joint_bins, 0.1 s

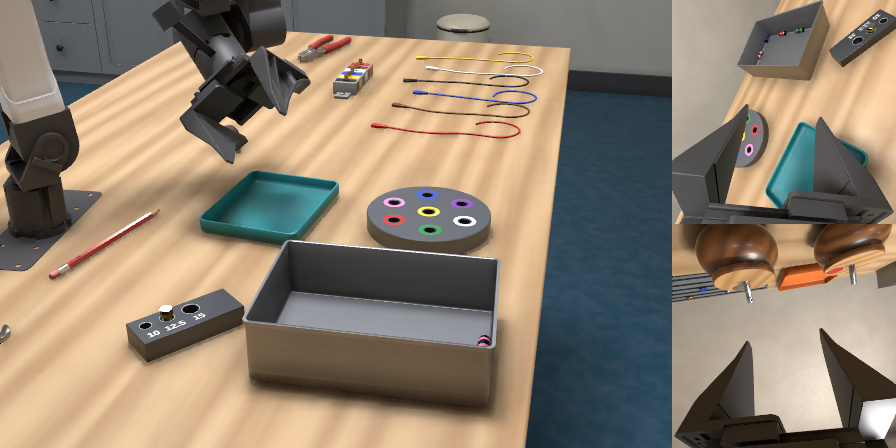R joints -29 -61 154 30 53 -20, 278 -320 127, 88 19 -44, -20 98 2, 75. L joints -41 -6 135 47 30 44, 317 309 128, 60 -63 -50, -73 -17 -67, 75. Camera 542 -482 433, -15 88 -45, 99 16 -1

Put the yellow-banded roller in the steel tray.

128 128 128 128 128 128 255 145 115 133 116 138 130 255
